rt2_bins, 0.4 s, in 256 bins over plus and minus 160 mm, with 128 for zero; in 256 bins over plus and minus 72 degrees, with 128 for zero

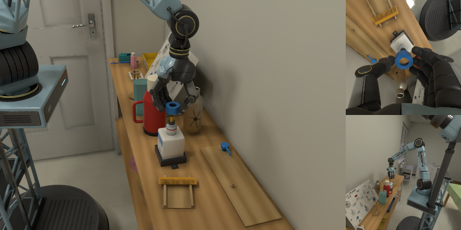R 595 -102 227, -5 2 -100, -87 49 5, 42, tips 0 -33 175, 30 29 177, 0 33 178, -30 29 177. Base. Camera 500 -932 714, 10 84 -53, 100 -9 4

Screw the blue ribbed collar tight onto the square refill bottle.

0 126 129 123 128 128 128 208 128 128 128 128 128 128 128 128 128 128 128 128 128 128 128
